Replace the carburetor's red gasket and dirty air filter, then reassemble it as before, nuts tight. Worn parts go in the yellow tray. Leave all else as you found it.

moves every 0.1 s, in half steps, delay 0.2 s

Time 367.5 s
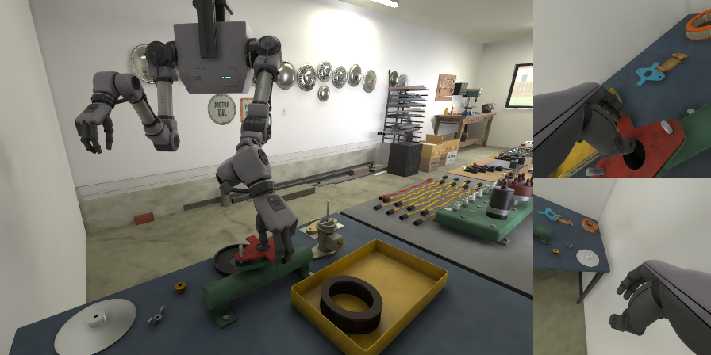C517 R371534449500600500490500401037t515521624i523572626m505572625r489540566l473538559e391541528 L503584379501600500444500583039t515481624i523427625m505427626r488458556l472460551e490526480

L500488500
L500488500
L500488500
L500488500
L500488500
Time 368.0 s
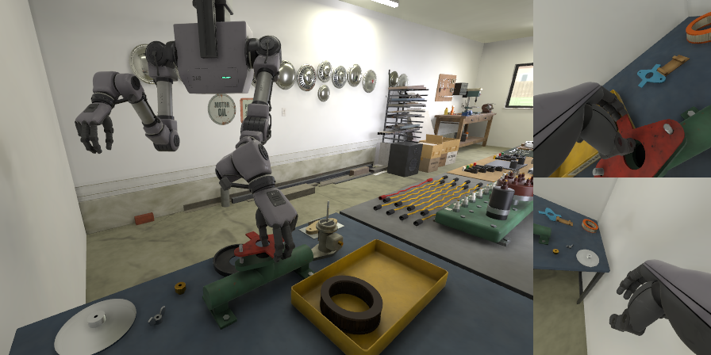C517 R371534449500600500490500401037t515521624i523572626m505572625r489540566l473538559e390541528 L503581379501600500444500583039t515481624i523427625m505427626r488458556l472460551e490526480

L500488500
L500488500
L500490500
L500490500
L500488500
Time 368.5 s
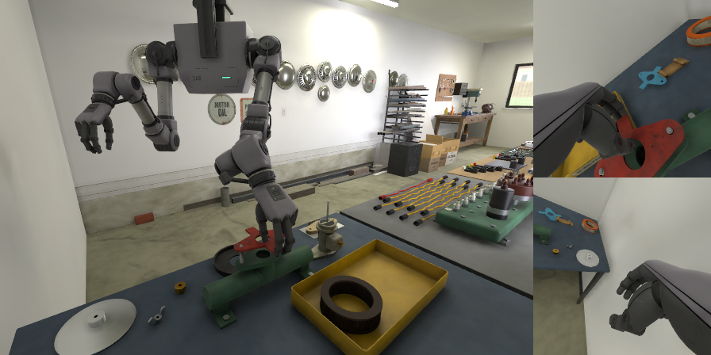C517 R371534449500600500490500401037t515521624i523572626m505572625r489540566l473538559e390541528 L503578379501600500444500583039t515481624i523427625m505427626r488458556l472460551e490526481

L500488500
L500488500
L500490500
L500492500
hold
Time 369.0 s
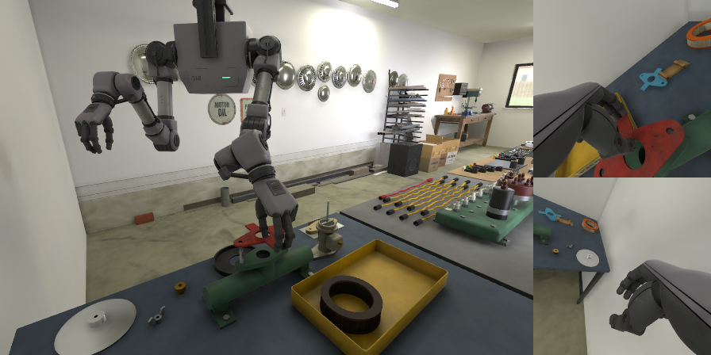C517 R371534449500600500490500401037t515521624i523572626m505572625r489540566l473538559e390541528 L503575379501600500444500583039t515481624i523427625m505427626r488458556l472460551e490526481

hold
hold
L506492501500504500500
L513480505500510500500
L527470509500518500500
L535468512500524500500
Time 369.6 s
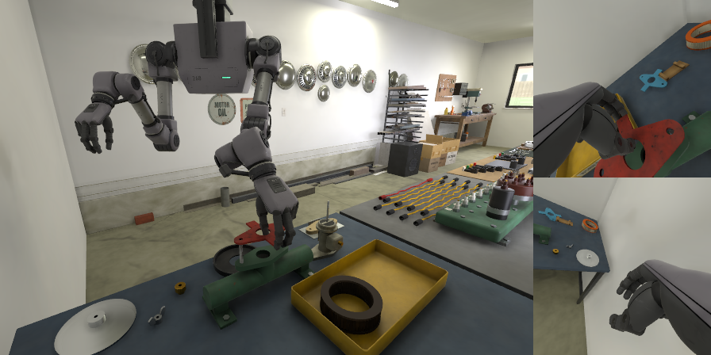C517 R371534449500600500490500401037t515521624i523572626m505572625r489540566l473538559e390541528 L504573379501600500446500584039t515481624i523427625m505427626r488458556l472460551e490526481

L535474512500522500500
L527484509502516502500
L515492505502510500500
L506498499500504500500
hold
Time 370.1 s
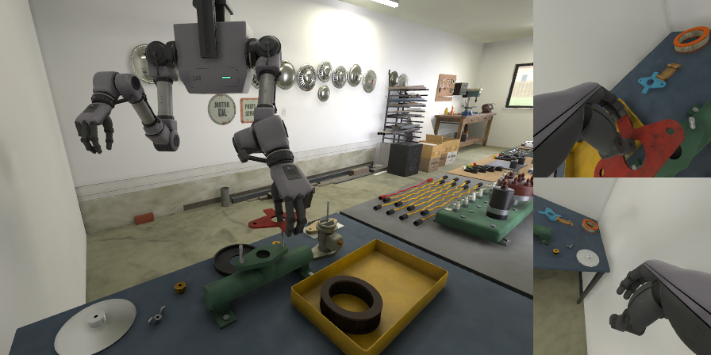C517 R371534449500600500490500401037t515521624i523572626m505572625r489540566l473538559e390541528 L511567382500600500461500592039t515481624i523427625m505427626r488458556l472460551e497529485

L500500500
B501500501
B508499508
B522497522
B537495537
Lt503482496m500509497r500499500l500499499 B550494549
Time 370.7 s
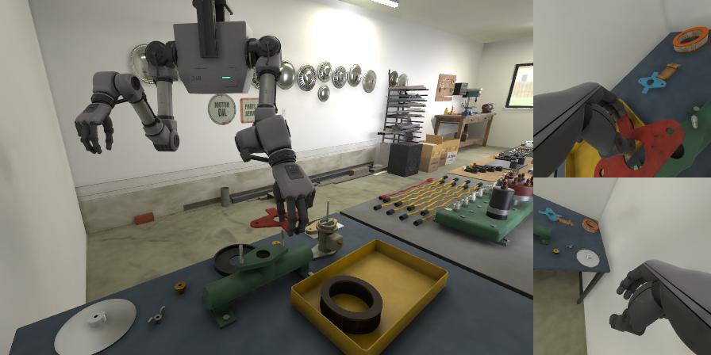C517 R371534448500600500490500400037t515521624i523572626m505572625r489540566l473538559e390541526 L512567382500600500461500592039t515481624i523427625m505427626r488458556l472460551e498530484

B556494555
B558494559
B554494554
Lt501483497 B545495546
B532497532
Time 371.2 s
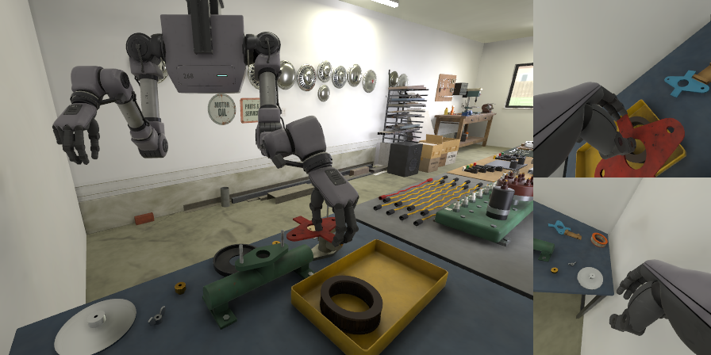C517 R385534410500600500508500400037t515521624i523572626m505572625r489540566l473538559e390541491 L536567369500600500445500584039t516481624i523427626m505427625r488457556l472459550e503530469

B517498518
hold
hold
hold
Lt500482497m500508498
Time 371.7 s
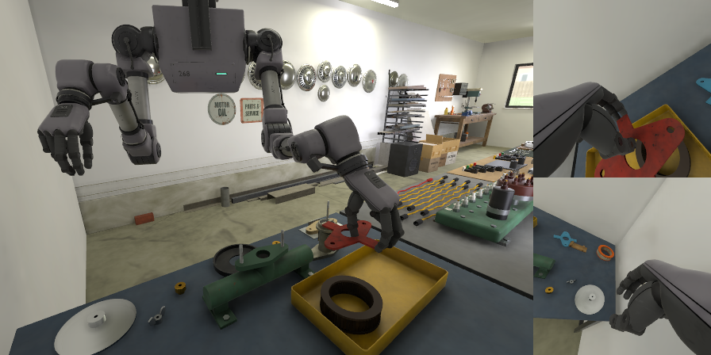C517 R396534390500600500518500402037t515521624i523572626m505572625r489540566l473538559e393541471 L550567365500600500437500578039t516482624i523427626m505428625r488457556l472459550e508530460

hold
hold
hold
L502502500500502500500
L509510506500508500500
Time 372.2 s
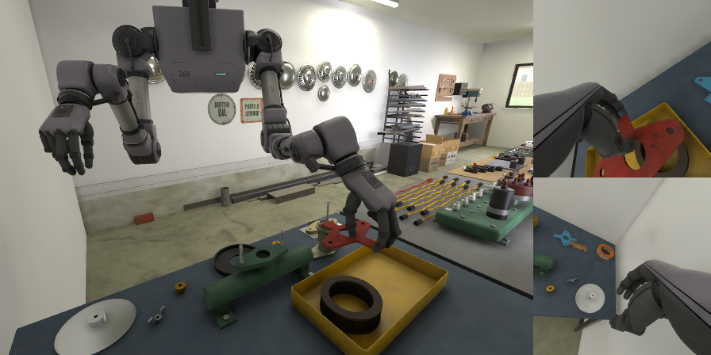C517 R396534391500600500518500402037t515521624i523572626m505572625r489540566l473538559e393541471 L550567365500600500437500578039t515481624i523427626m505427626r488457556l472459550e508530460

L518522512500516500500
L529536520500526500500
L538546525500532500500
L545554533500536500500
L550562538500538500500
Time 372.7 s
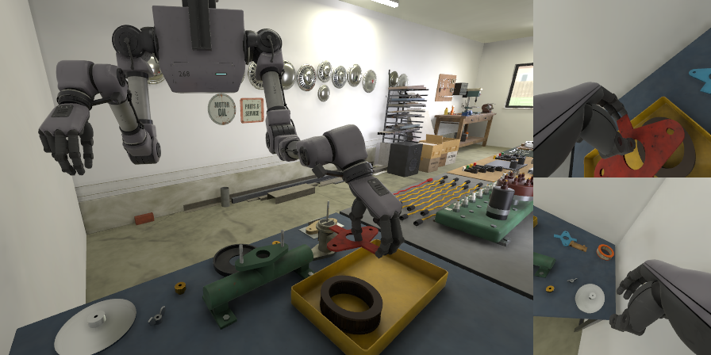C517 R396534391500600500518500402037t515521624i523572626m505572625r489540566l473538559e393541471 L555573368500600500449500586039t515481624i523427626m505427626r488457556l472459550e512531464

L551568542498536500500
L551572542498536500500
L542570536500534502500
L534564527500530502500
L519556516500518500500
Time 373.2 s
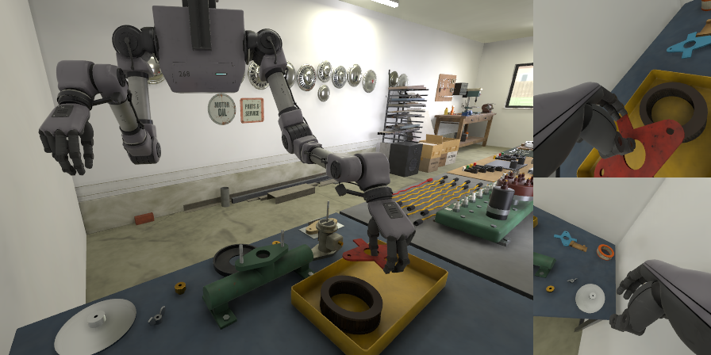C517 R396534391500600500518500402037t515521624i523572626m505572625r489540566l473538559e393541471 L568591379501600500481500598039t515481624i523427626m505427626r488457556l472459550e527532474

L508550510500508500500
L500546502
L500542500
L498536500
L498532500
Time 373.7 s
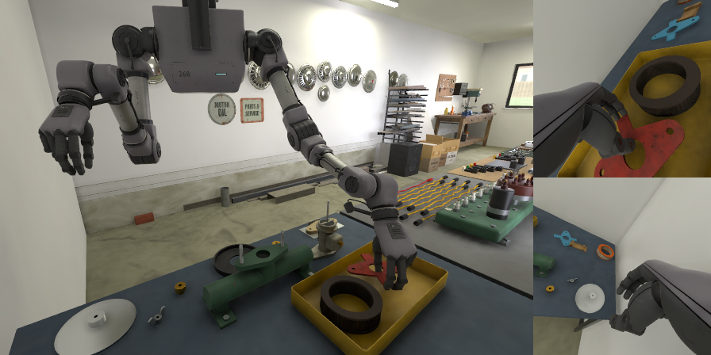C517 R396534391500600500518500402037t515521624i523572626m505572625r489540566l473538559e393541471 L571605382500600500492500600039t515481624i523427626m505427626r488457556l472459550e532529471

L500520500
hold
hold
hold
Lt501487498i500506499m500507499
Lt500496500i500502500m500502500
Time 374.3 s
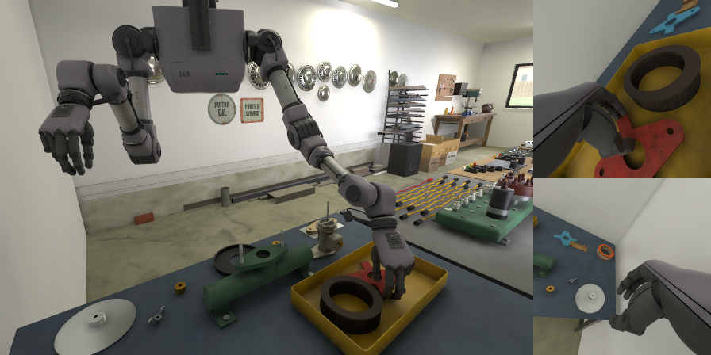C517 R396534391500600500518500402037t515521624i523572626m505572625r489540566l473538559e393541471 L571610382500600500492500600039t515481624i523427626m505427626r488457556l472459550e531527467

Lt500501500i500499500m500500499
Lm500499500
Li500499500m500499500
Lt500500499i500499500m500499500
Lt500502500i500497500m500497500
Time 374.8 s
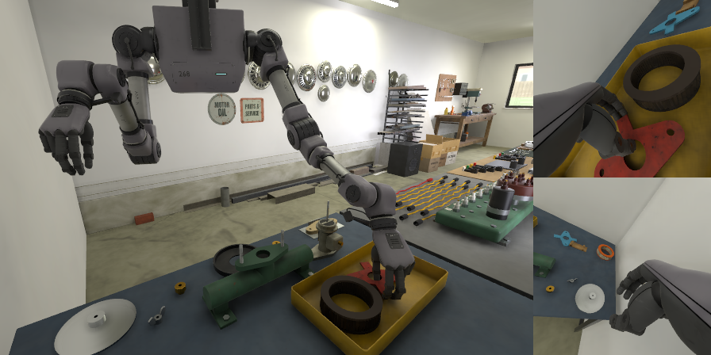C517 R396534391500600500518500402037t515521624i523572626m505572625r489540566l473538559e393541471 L571610382500600500492500600043t514484625i523426626m505426626r488457556l472459550e531527467

Lt500506500i501493500m500493500r500501503l500501503
Li501493500m500493500r500501505l500501504
Lr500501505l500501504
Lt501501500r500501506l500501505
Lr500501505
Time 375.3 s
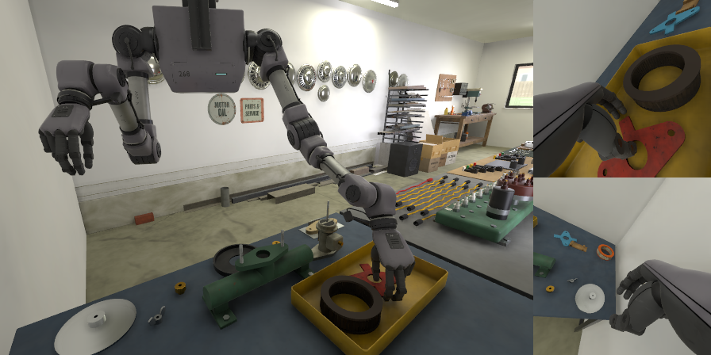C517 R396534391500600500518500402037t515521624i523572626m505572625r489540566l473538559e393541471 L571610382500600500492500600053t514488624i524419626m505419626r488458558l472460553e531527467

Lr500501504l500501504
Ll500501502
hold
L500498500
L500496500
L500484500
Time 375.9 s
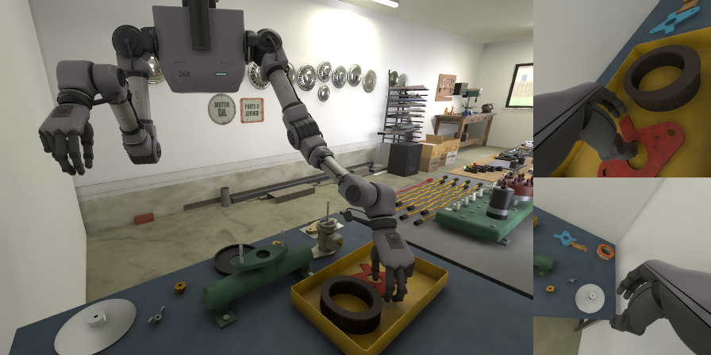C517 R396534391500600500518500402037t515521624i523572626m505572625r489540566l473538559e393541471 L571610382500600500492500600056t515489624i524418626m505418626r489460566l473462559e531527467

L500470500
L500458502
L495450503
L484442509
L474440518500498500500
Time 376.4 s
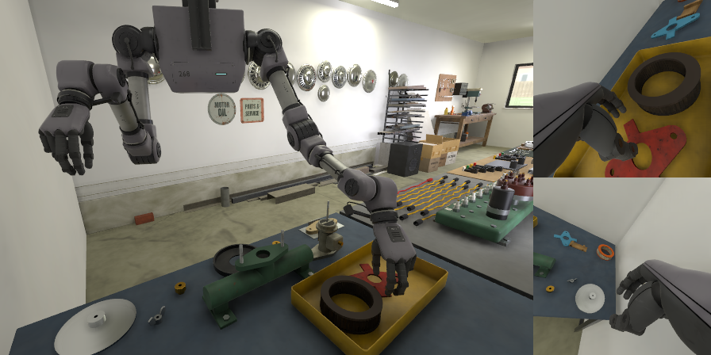C517 R396534391500600500518500402037t515521624i523572626m505572625r489540566l473538559e393541471 L571604382500600500492500600056t515489624i524418626m505418626r489460566l473462559e531529471

L465436526500496500500
L458428529500496500500
L453422534
L451422536500496502500
L450420538
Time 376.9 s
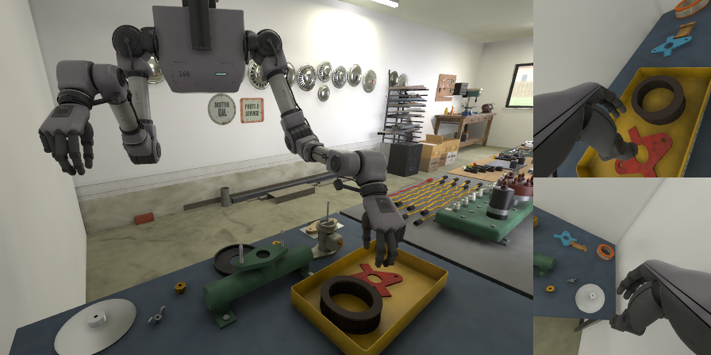C517 R396534391500600500518500402037t515521624i523572626m505572625r489540566l473538559e393541471 L564587387501600500490501599056t515489624i524418626m505418626r489460566l473462559e529534485

L448422537502498502500
L448420539502498500500
L448422539502496500500
L448422541
L448424541502498502500
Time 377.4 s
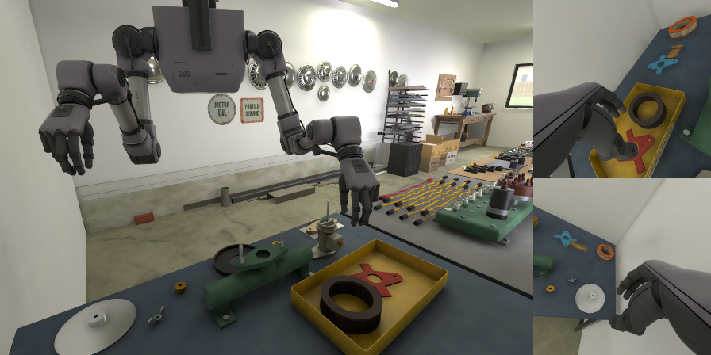C517 R396534391500600500518500402037t515521624i523572626m505572625r489540566l473538559e393541471 L551566397501600499487501599056t515489624i524418626m505418626r489460566l473462559e525538496

L448426541502498502500
L448424541502496502500
L450428541502496500500
L454434538502496500500
L464452528
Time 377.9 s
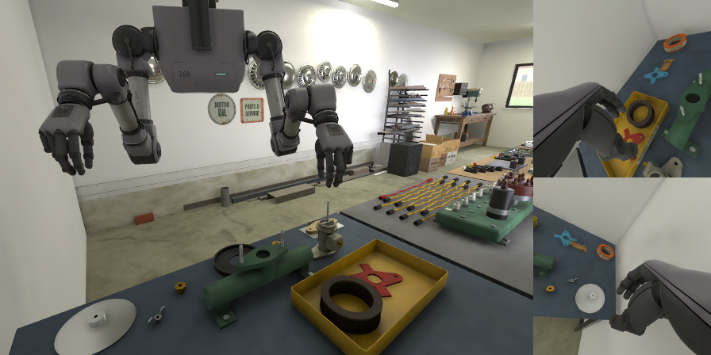C517 R396534391500600500518500402037t515521624i523572626m505572625r489540566l473538559e393541471 L537545408500600499483501599056t515489624i524418626m505418626r489460566l473462559e515540498

L478468518
L488484510
hold
hold
hold
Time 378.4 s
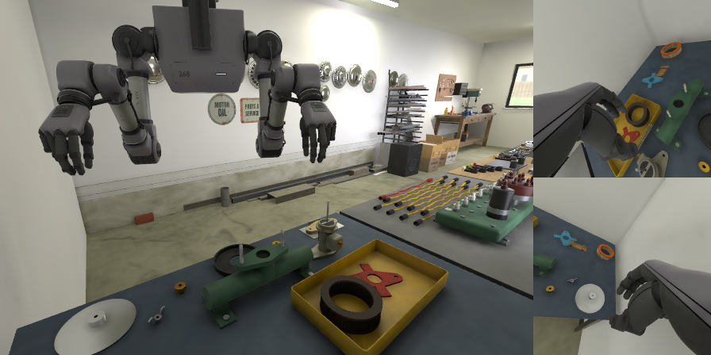C517 R396534391500600500518500402037t515521624i523572626m505572625r489540566l473538559e393541471 L529534416500600500481500598056t515489624i524418626m505418626r489460566l473462559e502541492

B500501502
B503503510
B507505522
B511508534
B515511544
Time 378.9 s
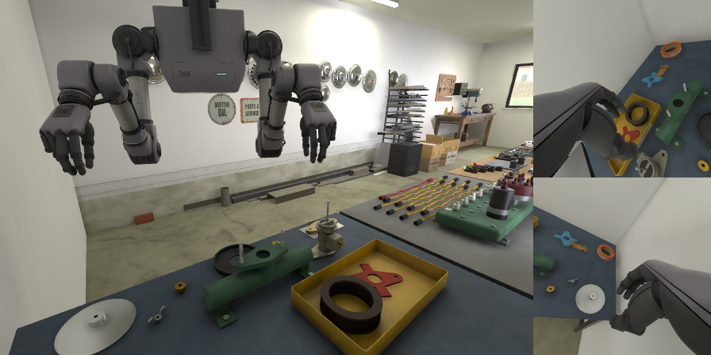C517 R397534390500600500519500402037t515521624i523572626m505572625r489540566l473538559e394541471 L530534416500600500481500598056t515489624i524418626m505418626r489460566l473462559e503541492

B518513553
B520515561
B522517568
B524519573
B525520577
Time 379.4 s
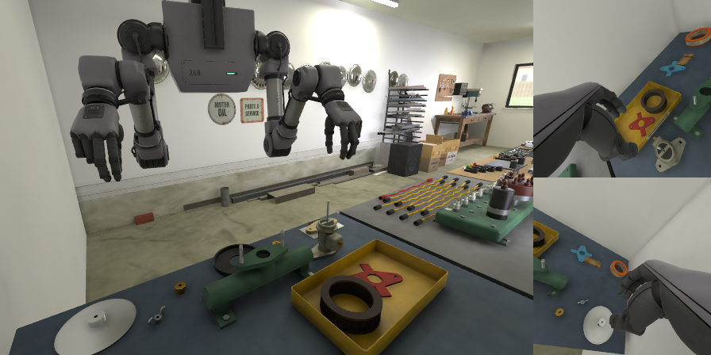C517 R425534377500600500536500407037t515521624i523572626m505572625r489540566l473538559e408541456 L552534426500600500464500593056t515489624i524418626m505418626r489460566l473462559e512541496

B525520580
B525520579
L497500501500500500500 B525520579
B525519575
B523518572
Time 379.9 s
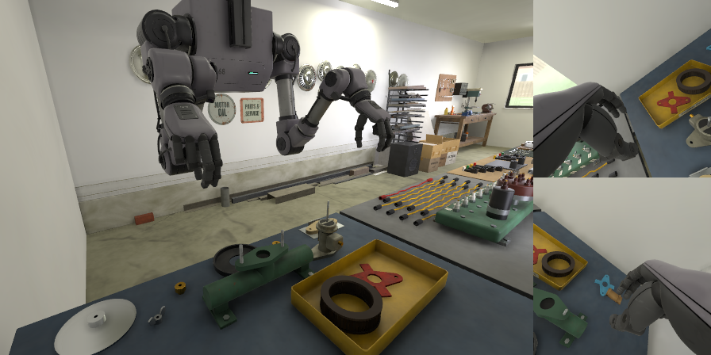C517 R475534367500600500561500420037t515521624i523572626m505572625r489540566l473538559e437541437 L583534449500600500439500579056t515489624i524418626m505418626r489460566l473462559e525541505

B521517565
B518514556
B516512547
B512509537
B508506526
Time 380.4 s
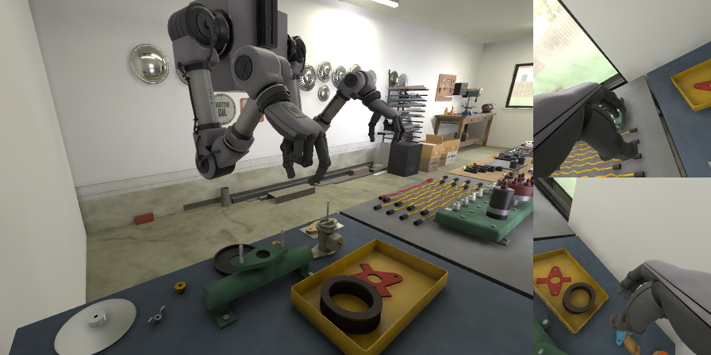C517 R521534370500600500579500438037t515521624i523572626m505572625r489540566l473538559e465541429 L604534477500600500421500562056t515489624i524418626m505418626r489460566l473462559e533541516

B505503514
hold
hold
hold
hold
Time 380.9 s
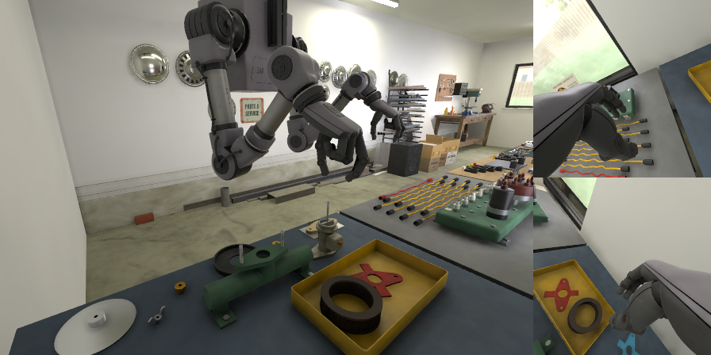C517 R536534374500600500584500445037t515521624i523572626m505572625r489540566l473538559e475541427 L610534487500600500416500555056t515489624i524418626m505418626r489460566l473462559e536541520

hold
Ri500501500
Rt500493501i501508501m500493497
Rt500482502i502520502m500478480
Rt500473500i502526500m500472460
Rt500474497i502523497m500481459
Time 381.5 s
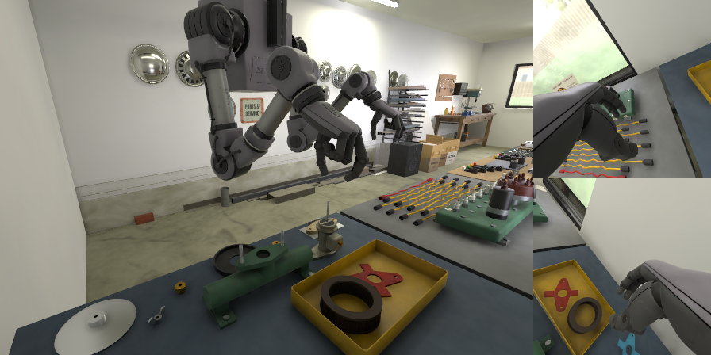C517 R535534374500600500584500445038t515520624i523575626m505571625r489540566l473538559e475541427 L609534487500600500416500555056t515489624i524418626m505418626r489460566l473462559e536541520

Rm500495472
Rm500500488
Rm500500495
Rt501499500
hold
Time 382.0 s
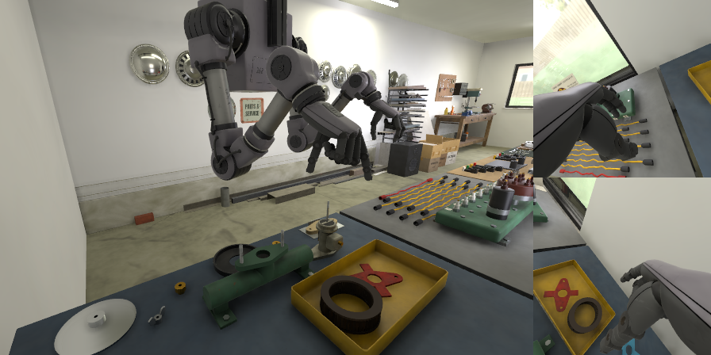C517 R535534374500600500584500445071t514488623i526605625m505544576r489540566l473538559e475541427 L609534487500600500416500555056t515489624i524418626m505418626r489460566l473462559e536541520

hold
hold
R498510489500504500500t500508501i500493501
R493522478500510500500t500511501i499490501
R490528473500522500500t500513501i499488501
R490530473500532500500t500511498i499490498
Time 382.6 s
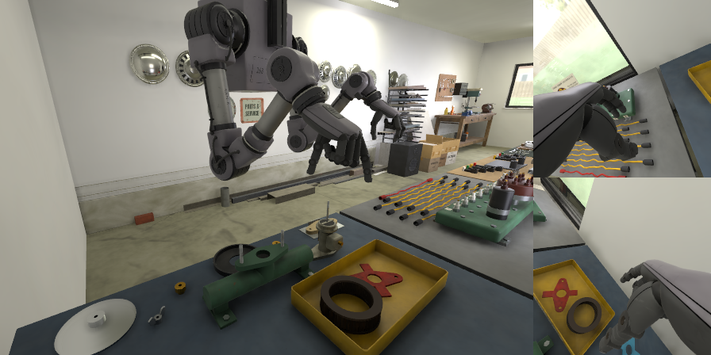C517 R535535372500600500582500443065t515492624i525600625m505544575r489540566l473538559e474541427 L609534487500600500416500555056t515489624i524418626m505418626r489460566l473462559e536541520

R490532471500536500500t500511493i499490494
R488532467498536501500t500511488i499490489
R486536464498536501500t500510487i500490487
R483538463500538500500t500503493i500496493
R481540460500536500500t500501498
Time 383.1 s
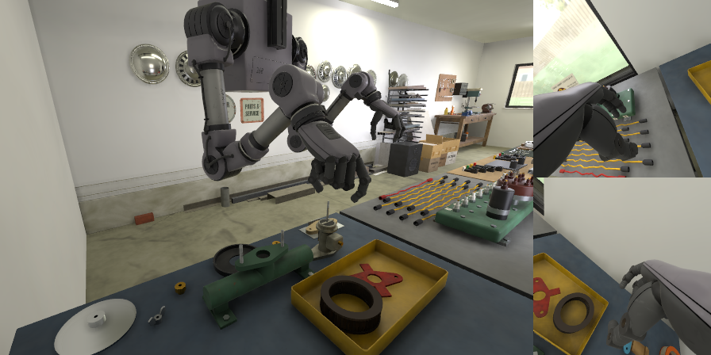C517 R532543364500600500562500422036t516512615i524581617m505544575r489540566l473538559e469541427 L609534487500600500416500555056t515489624i524418626m505418626r489460566l473462559e536541520

R479544457497536499500t500504499i500497499m500500499
R478546455497536499500t500501498i500499498m500500499
R475548454500538500500t500503499i500497499
R473550451500536500500t500507499i499493498m500500497r500500497l500500498
R470552448498536501500t500499499i500500499m500500501r500500501l500500501
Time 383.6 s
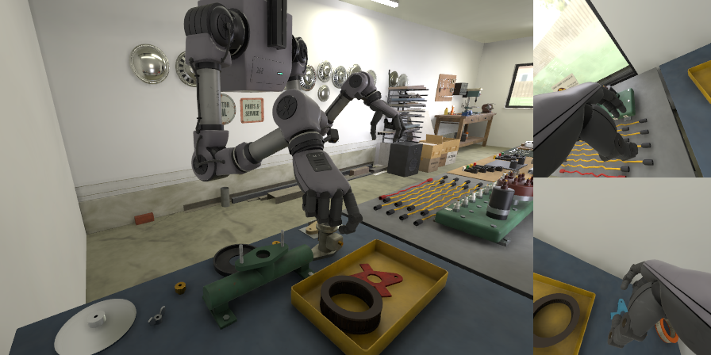C517 R527555353500600500533500405029t516516609i524577610m505544574r489540566l473538559e462541424 L609534487500600500416500555056t515489624i524418626m505418626r489460566l473462559e536541520

R469554449498536501500l500500501
R468554447498538501500m500500502r500500502
R465554446500538500500i500502500
R464558445500538500500
R463556448498536501500
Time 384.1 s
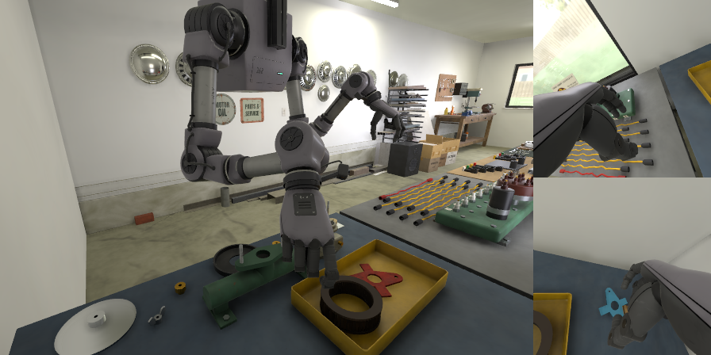C517 R518569339500600500499500400030t516516608i524577609m505543574r489540566l473538560e457540416 L609534487500600500416500555056t515489624i524418626m505418626r489460566l473462559e536541520

R464556449498536501500
R464556449499536498500
R465552451500536500500
R467550453498536501500
R469546456498536501500
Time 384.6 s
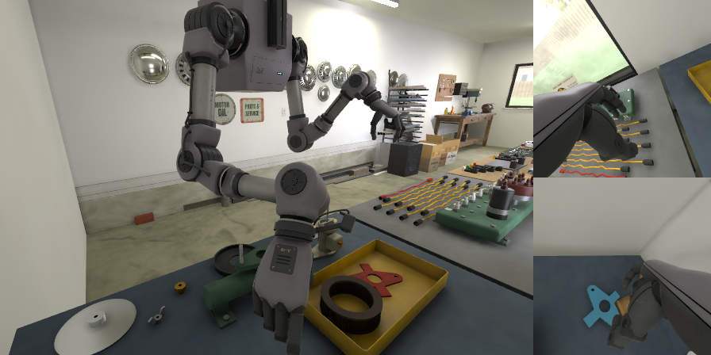C517 R508585325500600500465501406030t516516608i524577609m505543574r489540566l473538560e458537407 L609534487500600500416500555056t515489624i524418626m505418626r489460566l473462559e536541520

R470544462498536501500
R473540465500536500500
R477538469500534500500
R481534474498530501500
R486536483498522501500
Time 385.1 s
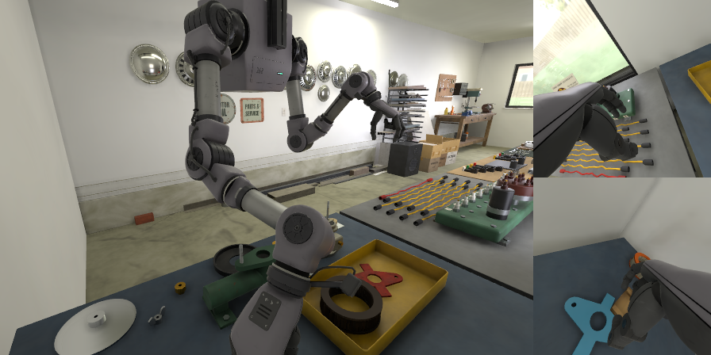C517 R500597314500600500436500423030t516516608i524577609m505543574r489540566l473538560e466534399 L609534487500600500416500555056t515489624i524418626m505418626r489460566l473462559e536541520

R492538491500512500500
R496532498
R500524500
hold
R500504500
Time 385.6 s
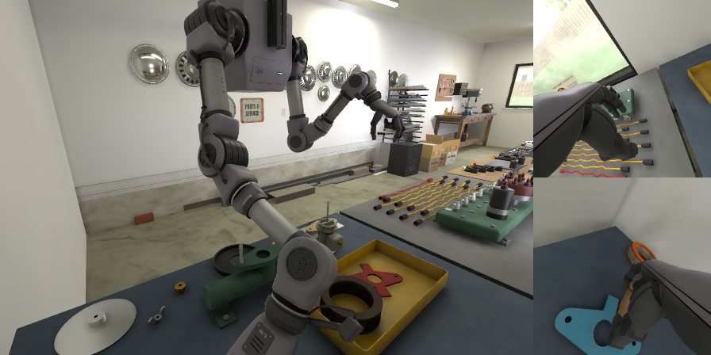C517 R498606311500600500426500433030t516516608i524577609m505543574r489540566l473538560e475531394 L609534487500600500416500555056t515489624i524418626m505418626r489460566l473462559e536541520

hold
R500500500
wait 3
R500504500498500501500
R500510500496500505500
R500512500494502506500
